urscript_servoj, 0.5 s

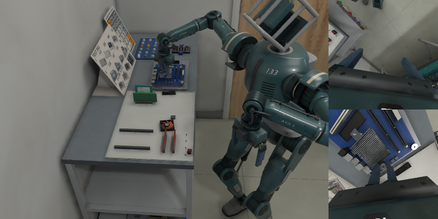R joints 72 110 -85 101 -87 78 143, 253 -593 941, -1 0 -100, -48 88 0, 18. L joints 106 58 -84 108 105 -105 53, 413 262 1115, 0 0 -100, 0 100 0, 110. Torso joints 411. Base. Camera 1015 811 1916, -37 -70 -62, -87 50 -4
servoj([1.2552, 1.9188, -1.4809, 1.7664, -1.5111, 1.3528, 2.4906]) # right
rq_move(213) # right
servoj([1.8501, 1.0093, -1.4707, 1.8923, 1.8257, -1.8390, 0.9253]) # left
rq_move(0) # left
set_torso([0.411])
set_base([0.000, 0.000, 0.0000])

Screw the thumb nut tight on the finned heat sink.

servoj([1.2754, 1.9210, -1.4932, 1.7677, -1.5096, 1.3562, 2.6932]) # right
rq_move(178) # right
servoj([1.8490, 1.0106, -1.4711, 1.8930, 1.8247, -1.8377, 0.9242]) # left
set_base([0.000, 0.000, 0.0002])
